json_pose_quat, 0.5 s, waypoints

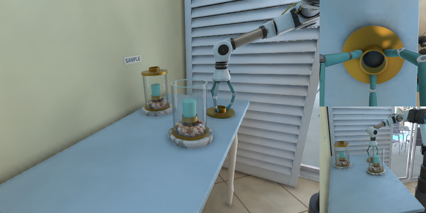R 243 -528 28, 0 0 -100, -53 85 0, 50, tips 0 -30 199, 28 17 199, -27 17 199. Base. Camera 340 391 370, 22 -92 -33, -98 -21 -7
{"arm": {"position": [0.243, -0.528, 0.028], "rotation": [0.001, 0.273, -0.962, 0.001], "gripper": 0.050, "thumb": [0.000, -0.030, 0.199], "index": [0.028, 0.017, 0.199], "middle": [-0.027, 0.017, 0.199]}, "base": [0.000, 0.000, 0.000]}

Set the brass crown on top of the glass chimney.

{"arm": {"position": [0.253, -0.505, 0.104], "rotation": [0.000, 0.273, -0.962, 0.002], "gripper": 0.035, "thumb": [0.000, -0.008, 0.193], "index": [0.001, 0.001, 0.190], "middle": [0.000, 0.000, 0.189]}}
